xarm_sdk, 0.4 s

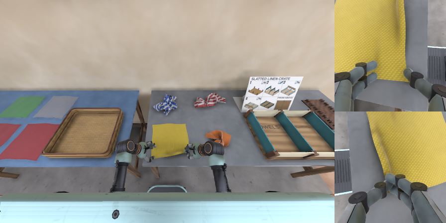R 368 -130 50, 25 39 -89, 97 -10 22, 0, tips 0 -3 145, 12 -1 146, -12 4 147. L 368 93 45, 19 -47 -86, -98 -9 -17, 46, tips 0 32 145, 12 -31 148, -12 -31 147. Base. Head 0 52. Camera 126 0 787, 61 0 -79, 0 -100 0
right.set_servo_cartesian([368.0, -130.2, 50.2, 165.8, -23.9, 90.0])
right.set_gripper_position(0)
right.move_thumb(0.0, -3.4, 145.2)
right.move_index(11.5, -0.6, 146.2)
right.move_middle(-11.5, 3.5, 147.4)
left.set_servo_cartesian([368.0, 93.5, 45.4, -169.1, -28.7, -90.3])
left.set_gripper_position(313)
left.move_thumb(0.0, 32.4, 145.1)
left.move_index(11.5, -31.2, 147.6)
left.move_middle(-11.5, -31.2, 147.2)
base.move(0.0, 0.0, 0.0)
head.move(-0.1, 52.0)

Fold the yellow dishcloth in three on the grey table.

right.set_servo_cartesian([368.0, -130.2, 50.1, 165.8, -23.9, 90.0])
right.move_thumb(0.0, 10.2, 137.9)
right.move_index(11.5, -10.6, 140.7)
right.move_middle(-11.5, -10.2, 141.0)
left.set_servo_cartesian([370.3, 91.4, 43.3, -170.7, -29.6, -90.2])
left.set_gripper_position(295)
left.move_thumb(0.0, 31.2, 145.2)
left.move_index(11.5, -30.2, 146.6)
left.move_middle(-11.5, -30.3, 146.2)
base.move(-0.1, 0.0, 0.0)
